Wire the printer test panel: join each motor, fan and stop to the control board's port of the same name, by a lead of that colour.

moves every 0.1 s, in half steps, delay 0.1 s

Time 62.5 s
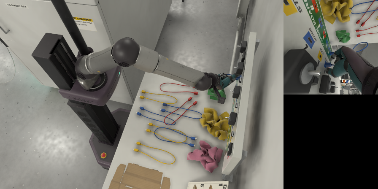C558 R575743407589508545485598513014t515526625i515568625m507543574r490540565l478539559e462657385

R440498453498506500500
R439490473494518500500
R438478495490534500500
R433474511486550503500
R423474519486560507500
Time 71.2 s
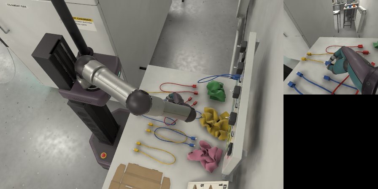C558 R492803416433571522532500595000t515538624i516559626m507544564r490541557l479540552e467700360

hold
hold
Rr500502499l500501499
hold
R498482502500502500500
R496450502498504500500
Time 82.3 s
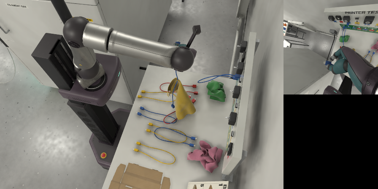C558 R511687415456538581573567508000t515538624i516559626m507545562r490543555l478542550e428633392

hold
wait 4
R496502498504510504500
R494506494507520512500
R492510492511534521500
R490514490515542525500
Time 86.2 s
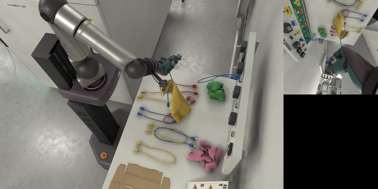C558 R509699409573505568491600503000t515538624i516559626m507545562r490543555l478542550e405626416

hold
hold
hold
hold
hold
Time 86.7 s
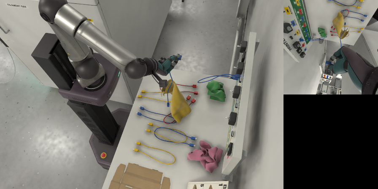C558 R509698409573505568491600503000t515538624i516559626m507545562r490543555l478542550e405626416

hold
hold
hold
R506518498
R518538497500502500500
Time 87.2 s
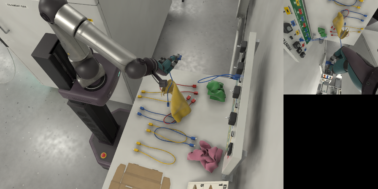C558 R509699409573505568491600503000t515538624i516559626m507545562r490543555l478542550e406626416

R534552494
R548556490502504500500
R563554487502506500500
R575554483500508500500
R579556483500510500500
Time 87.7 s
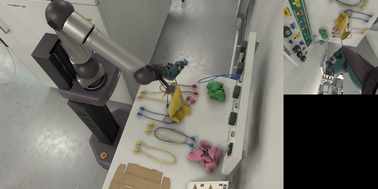C558 R519710407575504566491600504000t515538624i516559626m507545562r490543555l478542550e417628403

R579560483500512500500
R575564485500512500500e569536435
R573566487500512500500
R571570489500512500500
R568572491500512500500
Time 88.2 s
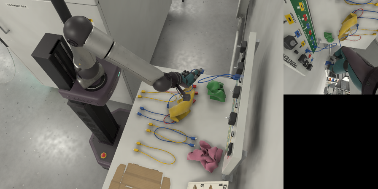C558 R538725403580504559491599505000t515538624i516559626m507545562r490543555l478542550e433636389

R564578495500512500500
R558582499500512500500
R550586502500512500500
R546588504498512500500
R540592506498512500500
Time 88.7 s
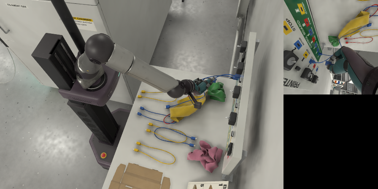C558 R550741403584504553492599506000t515538624i516559626m507545562r490543555l478542550e448648379

R536592508500510502500
R532584505500508502500
R532570501500506500500
R534556498500506500500
R536546498
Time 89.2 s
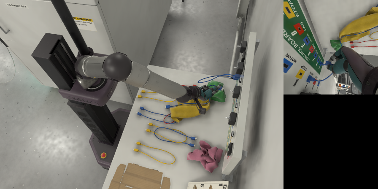C558 R559760404588505548491599506000t515538624i516559626m507545562r490543555l478542550e458663372

R540536498
R538526498498502500500
R526514499
hold
R502500500
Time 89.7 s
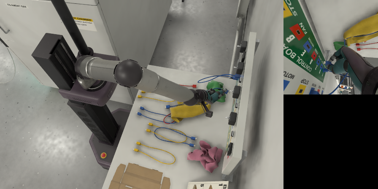C558 R567766403588505546491599505000t515538624i516559626m507545562r490543555l478542550e464669373

hold
hold
hold
R474500497488494501500
R448504498476488503500
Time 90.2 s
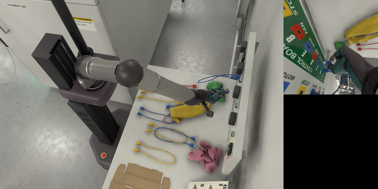C558 R566767403588506547491600504000t515538624i516559626m507545562r490543555l478542550e464669373

R418512504458480506500
R399522518446476510500
R398530536437472511500
R406534552435472511500
R421536567435472511500
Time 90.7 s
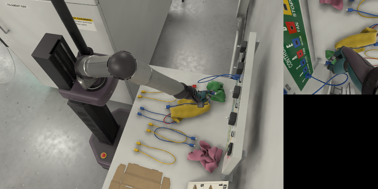C558 R547773408578531554488592464000t515538624i516559626m507545562r490543555l478542550e459659377

R436538579435474511500
R454538592433474511500e552482626
R467538603433472511500
R479540609433472511500
R489544614436470509500
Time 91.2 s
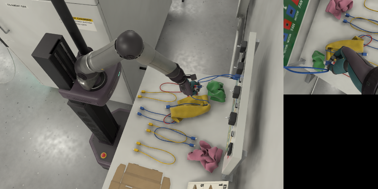C558 R537782427563562546494563423000t515538624i516559626m507545562r490543555l478542550e469657401

R499548618436468507500
R507550618438466507500
R511556617438464505500
R511560611442464503500
R510560595450464502500
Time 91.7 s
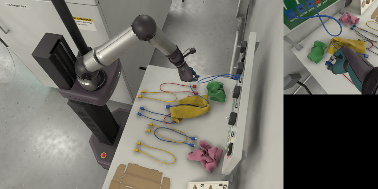C558 R538795451550583526515522403000t515538624i516559626m507545562r490543555l478542550e479671431

R507556572458466500500
R504548546466470500500
R501546530474474499500
R497548516484482499500
R498552506
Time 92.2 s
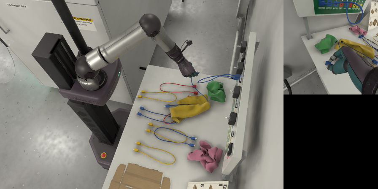C558 R539807462545588515536498407000t515538624i516559626m507545562r490543555l478542550e482685446

R498544500
R498532498
R498518498
hold
hold
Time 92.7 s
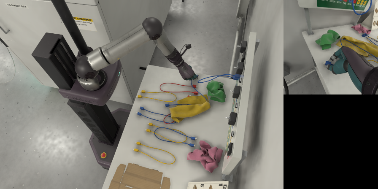C558 R539814462545588515537497407000t515538624i516559626m507545562r490543555l478542550e483691448

hold
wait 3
R496496498
hold
hold
hold
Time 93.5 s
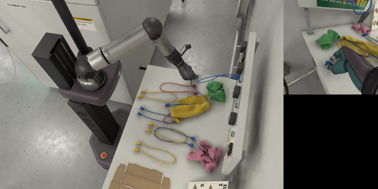C558 R539813462545588515537497407000t515538624i516559626m507545562r490543555l478542550e483691447

Rt502517494i502483494
Rt501506498i501494498
Rt500499500i500501500
Rt500497500i500503500
Rt501495500i500505500
Rt501488499i499509499m500499505r500498504l500498504
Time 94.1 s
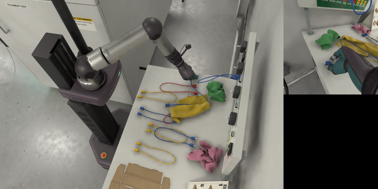C558 R539813462545588515537497407003t514536625i516562626m507545562r490543555l478542550e483691447

Rt501491500i500506500m500499504l500499503
Ri499502500m499499509r500498507l501498506
Rr500499504l501499503
Rm500500506r500500504
R498496500m500500502r500500502l500500502
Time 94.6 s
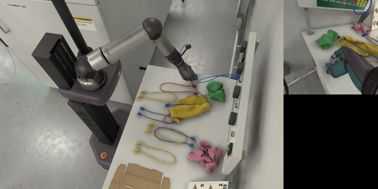C558 R539813462545588515537497407015t515526624i515568626m506543572r490541563l478539556e483691447

R498486500m500500502r500500502l501499502
R496474498500500498500r500500502l500500502
R486462489504496490500l500500502
R475456483511494482500r500499501
R465466476515490475500
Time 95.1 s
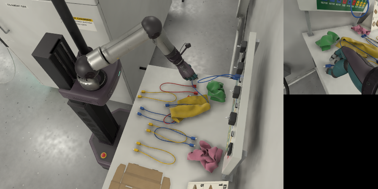C558 R538809462547587516538497407015t515526624i515568626m506543574r490541566l478539559e482686447

R459482474517490473500
R457496474517488473500
R461500476517490475500
R471500483513492481500
hold
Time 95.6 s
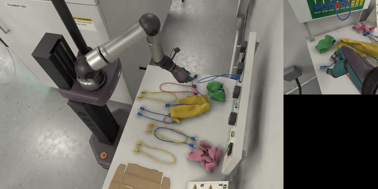C558 R531806457561573530545500410015t515526624i515568626m506543574r490540566l478539560e482685446

R492498496
hold
hold
hold
R520508511500488498500t500497500i500502500
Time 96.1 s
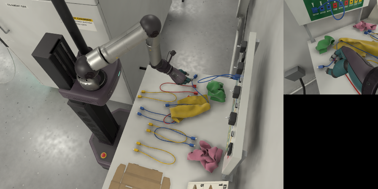C558 R529806456563571533546500411015t515526624i515568626m506543574r490540566l478539560e482685446

R541516522500478498500
R551524526500474500500
R543524522498478500500
R523528513
R510528506
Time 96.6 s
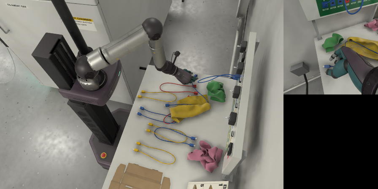C558 R538811461557571541558500419018t515523625i515570626m506543574r490540566l478539560e484690445

R500526502500498500500
R498518500
R498510498
R498504498
hold
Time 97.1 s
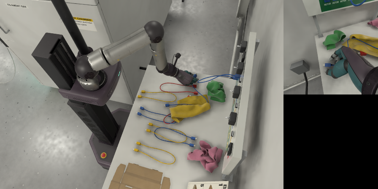C558 R538815462557571541559500419018t515523625i515570626m506543574r490540566l478539560e485694445

hold
hold
hold
Rt500505500i500495500
Rt500506500i500493500
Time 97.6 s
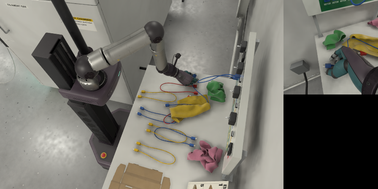C558 R538815462557571541559500419017t515524625i515569626m506543574r490540566l478539560e485695446

Rt500506500i500493500
Rt500505500i500493500
Rt500505500i501493500
Rt500504500i501493500
Rt500505500i501493500
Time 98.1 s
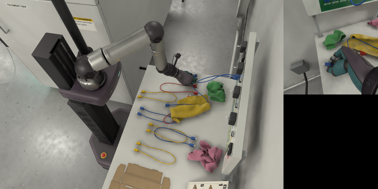C558 R538815462557571541559500419003t515532625i516558627m506543574r490540566l478539560e485695446

Rt500503499i501495498
Rt501513496i502485495m500500498r500501498l501500498
Rt502521493i504477491m500500497r500500497
Rt502525491i504475489m500500497r500500497l501500497
Ri505476489m500500497r500500497
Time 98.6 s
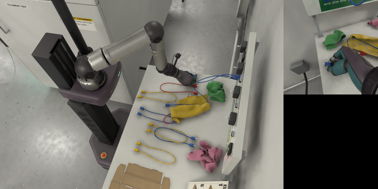C558 R538815462557571541559500419000t515534625i516555626m506543571r490540563l479539557e485695446

Rm500500497r500500497l501500497
Rm500500497r500500497
Rm500500497r500500497l500500498
R498486500m500500497r500500497l500500498
R498470500
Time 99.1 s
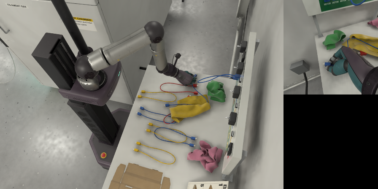C558 R538814462557571541559500419000t515534625i516555626m506543567r491540559l479539554e485694446

R498444500m500500497r500501498l500501498
R498422498
R498432498
Rm500501499r499501499l500501499
hold
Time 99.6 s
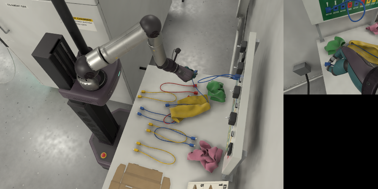C558 R538802461557571541559500419001t515534625i516555626m506544564r490541557l479540552e482683444

R498496500
Rm500501499r500502499l500501500
hold
R496496498
R491476486508506502500
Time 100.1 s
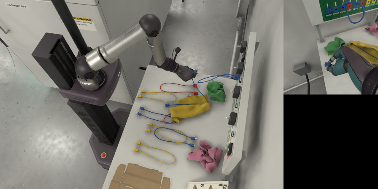C558 R538802462557571541559500419001t515534625i516555626m506545563r490543556l478542551e482683444

R481450467518514505500
R465426440532524509500
R450416418543532514500
R446420404553534516500
R452430398557536517500
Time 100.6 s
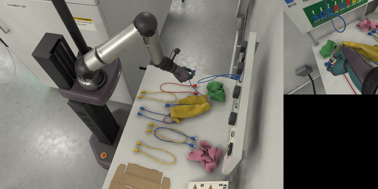C558 R531788449560565547543524413001t515534625i516555626m506545563r490543556l478542551e477666427

R466440398559534517500
R480446399561534515500
R496452402561532515500
R510456402563530515500
R526460407563530513500
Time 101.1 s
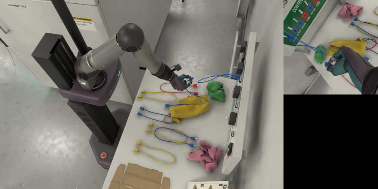C558 R528776429567548557517565426001t515534625i516555626m506545563r490543556l478542551e464654396

R540462410564530511500
R556468414564530511500
R570472419564530509500
R585480428562532507500
R599486436562534507500
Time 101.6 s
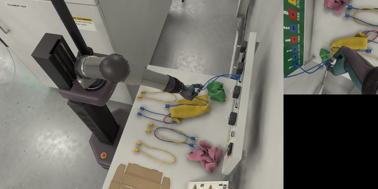C558 R543769409579523556495594467001t515534625i516555626m506545563r490543556l478542551e452662367

R604492453556532506500
R604498467548528504500
R593500482538524502500
R582502492530520501500
R556500498518514501500
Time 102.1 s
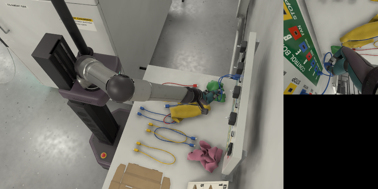C558 R563768403588510546489599498001t515534625i516555626m506545563r490543556l478542551e457675361

hold
R506498502502502500500
R498498500
hold
hold
R510500498502508498500
